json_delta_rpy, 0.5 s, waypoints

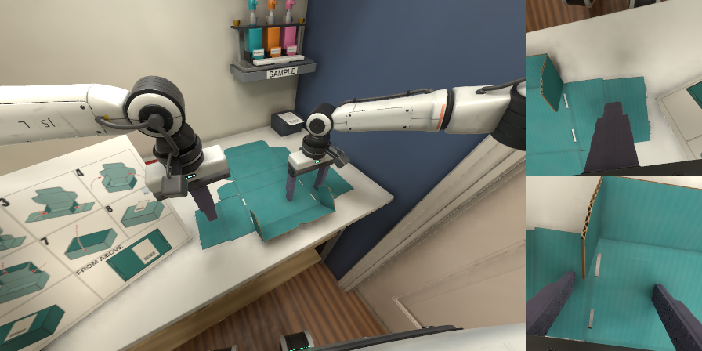R 507 -204 15, 1 0 -100, -26 97 0, 99. L 396 74 113, 3 -5 -100, -27 96 -6, 0. Base. Head -9 45. Camera 148 -12 467, 71 -11 -70, -15 -99 0

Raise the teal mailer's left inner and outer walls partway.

{"right": {"position": {"x": -1.8, "y": -0.1, "z": -13.9}, "rotation": {"roll": -0.3, "pitch": 0.3, "yaw": 0.0}}, "left": {"position": {"x": -14.3, "y": 31.7, "z": -84.9}, "rotation": {"roll": -1.6, "pitch": 0.1, "yaw": 0.0}, "grip": 0.44}}
